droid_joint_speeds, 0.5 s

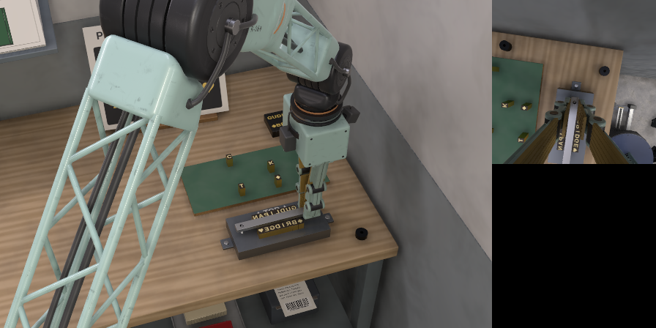R joints -6 39 96 0 45 43, 834 89 63, 0 0 -100, -59 -81 0, 16. Torso joints 17. Base. Camera 30 -366 1077, 57 43 -70, 59 -81 -1

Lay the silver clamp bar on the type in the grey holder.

[0.00, 0.02, 0.01, 0.00, -0.04, 0.00, 1.00, 0.000, 0.000, 0.000, 0.000]
